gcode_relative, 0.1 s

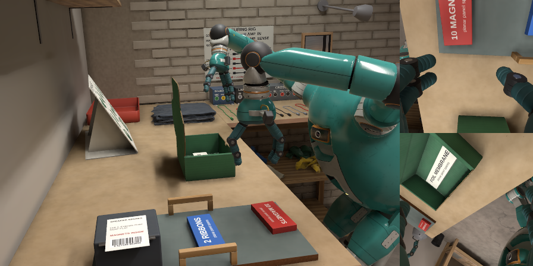R 469 -169 217, 12 43 -90, -72 -59 -38, 126, tips 0 -75 145, 12 74 147, -12 74 147. L 492 367 150, 0 -2 -100, 100 1 0, 68, tips 0 43 145, 12 -42 147, -12 -43 147. Base. Camera 749 1202 455, -14 -95 -27, -99 16 -3

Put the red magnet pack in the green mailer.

T2 G91 G1 X-6.1 Y18.3 Z-0.4 A0.0 B0.0 C0.0 S69.0
